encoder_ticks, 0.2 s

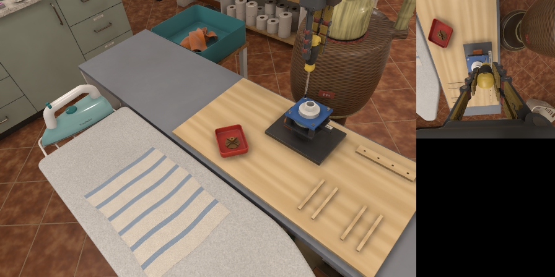R joints 7 -10 24 102 0 63 -74, 476 -52 292, -1 1 -100, -92 39 1, 31. Torso joints 243. Camera 1192 33 747, -56 -35 -75, -41 90 -12
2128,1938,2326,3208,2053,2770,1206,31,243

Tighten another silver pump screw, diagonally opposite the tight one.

2127,1938,2326,3208,2053,2768,860,22,243
